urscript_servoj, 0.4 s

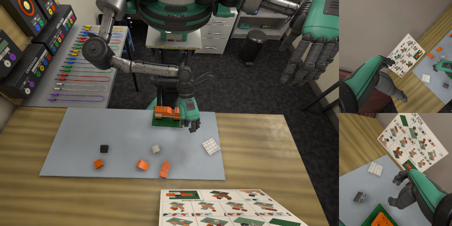R joints 64 18 -87 102 28 -76 71, 436 82 123, 0 -1 -100, 96 29 0, 45, tips 15 17 124, 24 77 125, 6 77 125, -10 40 66, -21 39 59. L joints 80 61 -37 109 79 -99 25, 458 261 486, 0 0 -100, -97 25 0, 96, tips 15 12 123, 21 -106 124, 4 -106 125, -13 -107 122, -28 -104 102. Torso joints 346. Base. Camera 773 -18 739, -53 1 -85, -3 100 3
servoj([1.1205, 0.3136, -1.5244, 1.7738, 0.4899, -1.3260, 1.2317]) # right
rq_move(135) # right
set_thumb([0.015, 0.017, 0.124]) # right
set_index([0.024, 0.077, 0.125]) # right
set_middle([0.006, 0.077, 0.125]) # right
set_ring([-0.010, 0.040, 0.066]) # right
set_little([-0.021, 0.039, 0.059]) # right
servoj([1.4026, 1.0584, -0.6524, 1.9029, 1.3857, -1.7322, 0.4445]) # left
rq_move(0) # left
set_thumb([0.015, 0.012, 0.123]) # left
set_index([0.021, -0.106, 0.124]) # left
set_middle([0.004, -0.106, 0.125]) # left
set_ring([-0.013, -0.107, 0.122]) # left
set_little([-0.028, -0.104, 0.102]) # left
set_torso([0.346])
set_base([0.000, 0.000, 0.0000])

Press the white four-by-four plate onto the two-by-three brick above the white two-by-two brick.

servoj([1.1332, 0.0453, -1.5418, 1.3386, 0.5537, -1.0812, 1.0115]) # right
set_ring([-0.010, 0.040, 0.065]) # right
servoj([1.4043, 1.0582, -0.6514, 1.9030, 1.3870, -1.7337, 0.4453]) # left
set_torso([0.345])
